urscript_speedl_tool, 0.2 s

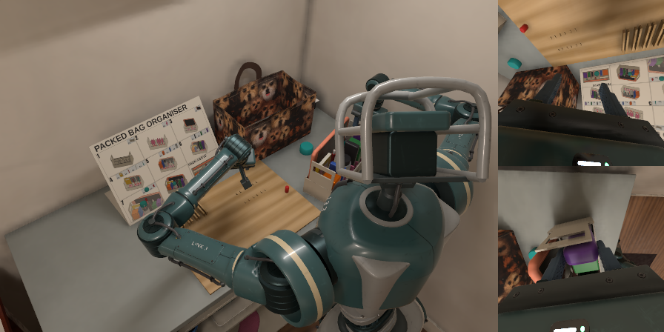R 425 945 1096, -2 100 0, 79 2 -61, 57. L -42 890 861, -7 86 50, -99 0 -14, 71. Base. Camera 1102, 0 72 70, 100 -1 0

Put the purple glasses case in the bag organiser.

speedl(in_tool([0.001, 0.002, 0.054, 0.03, -0.03, 0.04]), a=5) # right
rq_move(145) # right
speedl(in_tool([0.000, 0.000, 0.000, 0.00, 0.00, 0.00]), a=5) # left
rq_move(90) # left
set_base([0.000, 0.000, 0.00])
